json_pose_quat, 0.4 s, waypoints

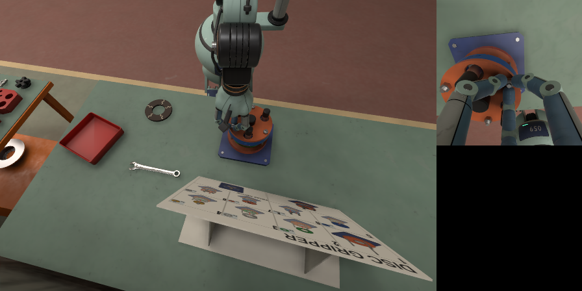R 470 -13 123, 0 0 -100, -74 -67 0, 8, tips 0 -12 147, 10 6 146, -11 6 146. Base. Camera 806 -47 614, -48 -2 -88, 1 100 -2
{"arm": {"position": [0.470, -0.013, 0.123], "rotation": [0.000, 0.914, -0.405, -0.002], "gripper": 0.008, "thumb": [0.000, -0.012, 0.147], "index": [0.010, 0.006, 0.146], "middle": [-0.011, 0.006, 0.146]}, "base": [0.000, 0.000, 0.000]}

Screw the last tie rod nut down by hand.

{"arm": {"position": [0.470, -0.013, 0.122], "rotation": [-0.001, 0.767, -0.641, -0.002], "gripper": 0.006, "thumb": [0.000, -0.012, 0.146]}}
